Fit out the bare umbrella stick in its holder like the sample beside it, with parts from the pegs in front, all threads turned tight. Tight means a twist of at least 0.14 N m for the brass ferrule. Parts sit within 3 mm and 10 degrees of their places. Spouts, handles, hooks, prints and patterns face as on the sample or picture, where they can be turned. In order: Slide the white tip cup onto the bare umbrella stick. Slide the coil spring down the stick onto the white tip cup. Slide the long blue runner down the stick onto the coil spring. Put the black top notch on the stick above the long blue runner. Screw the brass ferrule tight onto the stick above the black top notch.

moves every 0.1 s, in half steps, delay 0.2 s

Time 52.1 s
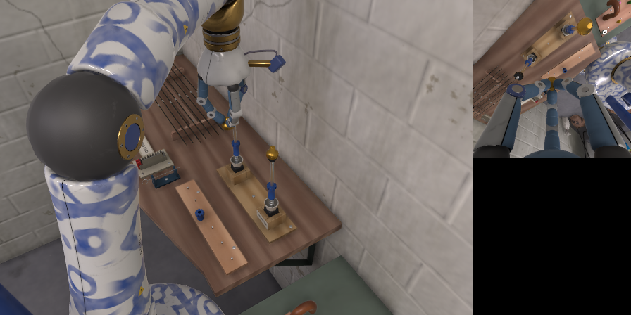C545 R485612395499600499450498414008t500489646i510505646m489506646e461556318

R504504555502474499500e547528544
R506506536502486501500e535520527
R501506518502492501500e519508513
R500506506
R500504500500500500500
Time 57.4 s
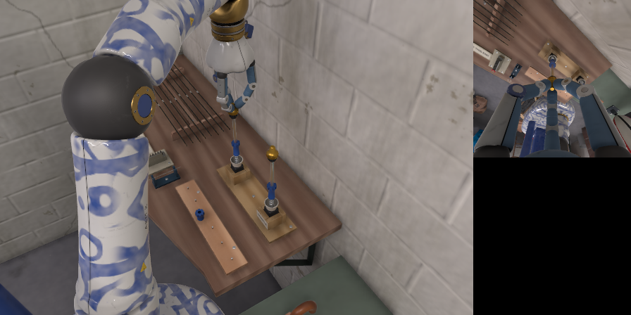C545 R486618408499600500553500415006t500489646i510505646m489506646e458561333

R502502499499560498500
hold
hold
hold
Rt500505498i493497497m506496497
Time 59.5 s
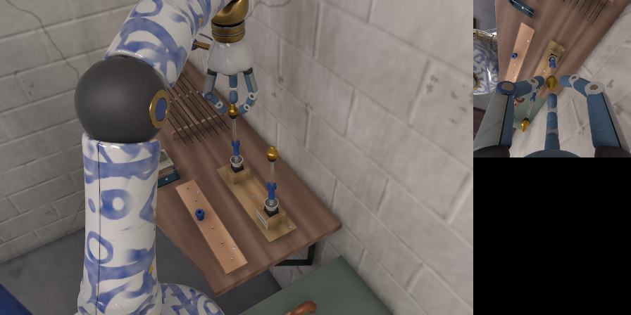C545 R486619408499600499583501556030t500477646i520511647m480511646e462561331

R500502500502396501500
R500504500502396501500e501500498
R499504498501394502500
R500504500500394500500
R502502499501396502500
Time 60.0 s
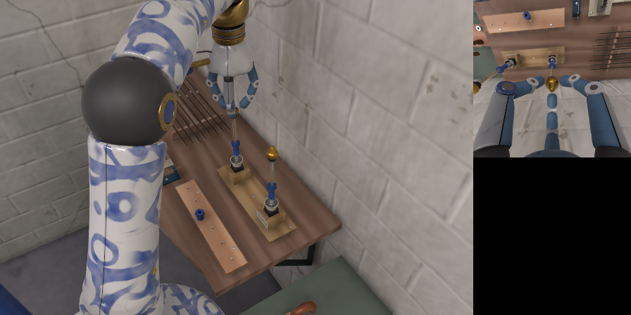C545 R486620408499600499488501599030t500477646i520511647m480511646e464561330

R500504500501394502500
R500504500502394501500
R498504499502394501500
R499502498501394502500
R500502500501394502500
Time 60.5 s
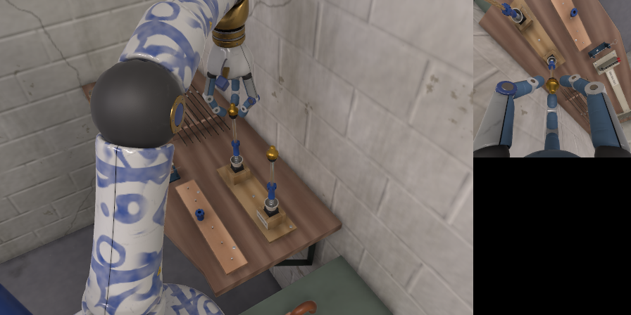C545 R486621408499600499410499543030t500477646i520511647m480511646e467561329

R500502500501394502500
R500502500502396501500
R500500500502396501500
R499500498502394501500
R500500500502402499500
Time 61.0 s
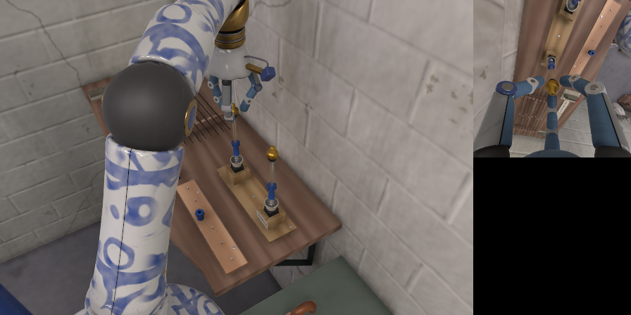C545 R486622408499600499410499457030t500477646i520511647m480511646e469562329

R500500500500440500500
R500500500500478500500
hold
hold
R502498499500504500500t500502500i497499500m502499500
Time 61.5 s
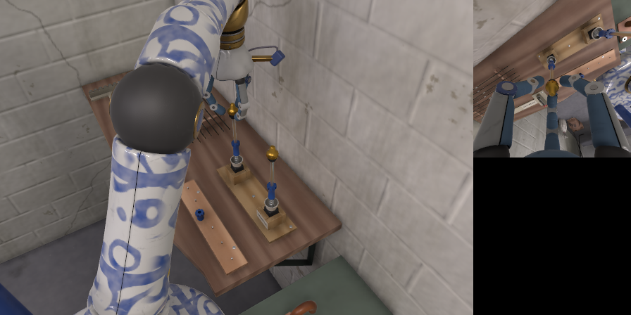C545 R486622408499600499448499414030t500477646i520511647m480511646e471562328

R502498499500508500500t500504500i495497500m504498500
R500498500500516500500t500504500
R500500500500532500500t500504500i495497500m504498500
R500500500500564500500t500504500m504498500
R500500500498592499500t500501499i497499498m502499499
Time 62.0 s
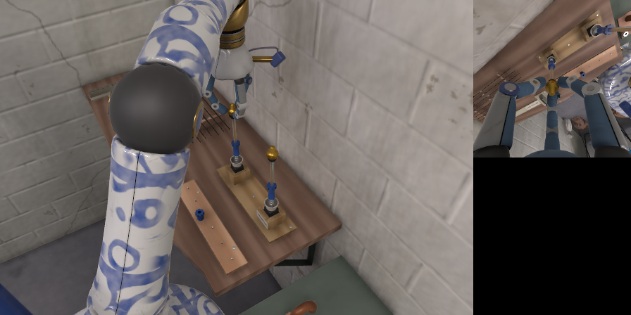C545 R486622408499600499437499422021t500481646i515509647m484510646e471562328

R500500500498604499500t500504498i493496496m506496497
R500500500499608498500t500507496i488494493m510493494
R500498500499608498500t500508497m511492494
R500498500499608498500t500507497
R500498500499608498500i489497495
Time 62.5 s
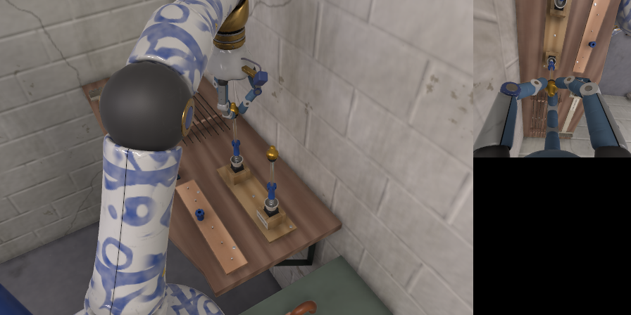C545 R486622408499600499400499506016t500483645i513506646m485509646e468561329

R500498500498608499500
R500498500498608501500
R500498500499608498500
R499498498499608498500
R498498501499608498500
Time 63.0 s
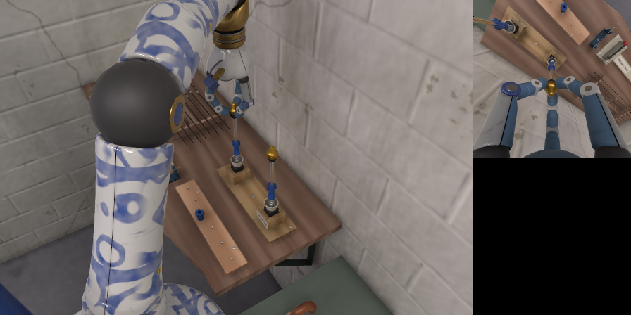C545 R486622408499600499444500583016t500483646i513506646m486509646e466561330

R500498500499608498500
R500498500499608498500
R499498498500608500500
R500498500500608500500i489498496m510492494
R502498499499608498500
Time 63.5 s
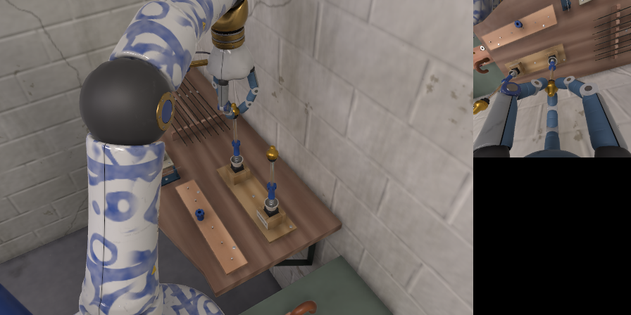C545 R486622408499600499551501586016t500483646i513506646m486509646e463561331

R500498500498608499500
R499498498499608498500
R500498500499608498500
R500498500499608498500
R500498500499608498500
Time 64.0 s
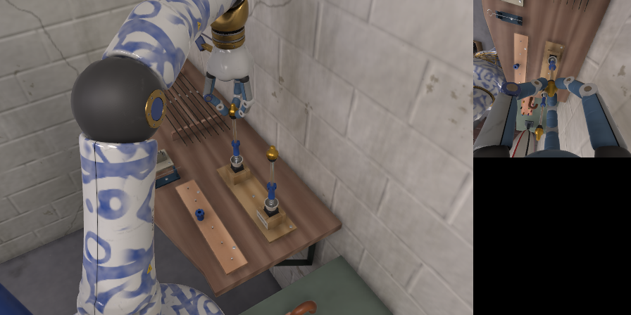C545 R486622408499600499599501512016t500483646i513507646m485509646e461561331

R499498498499608498500
R499498498499608498500e483500507
R500498500499608498500
R500498500499608498500
R502498499499608498500
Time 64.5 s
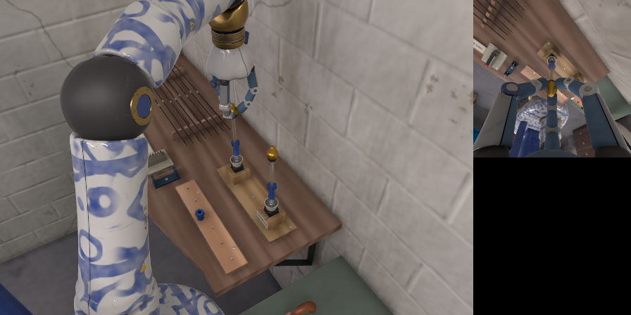C545 R486622408499600499553500415016t500483646i512507646m485509646e457561333

R498498501500600500500
R498498501500562500500
R499498498500522500500
R499498498500504500500t500505497i492500496m509493494
Rt500504498i494501497m508494495
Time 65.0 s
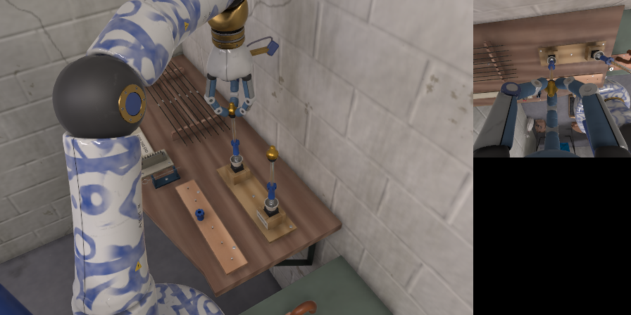C545 R486622408499600500488499401016t500483646i512507646m485509646e455561333

Rt500503499i495500498m506495497
R500498500500498500500t500501500i498500500m502498499
R500498500500494500500t500499500i500499500m500501500
R500498500500482500500t500499500i501500500m499501500
R500498500500468500500t500498500i502500500m499501500
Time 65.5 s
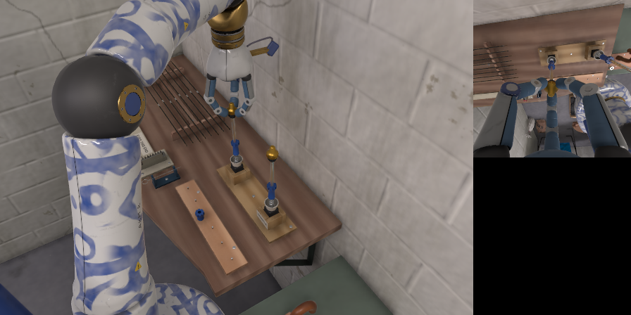C545 R486622408499600499489499401019t500482646i513508646m483509646e455561333

R502500499500436500500t500498500i502501500m499501500
R502500499501406502500t500497500i503501500m498501500
R500500500501394502500
R500500500501392502500t500500499
R500500500501392502500t500501500i503502500
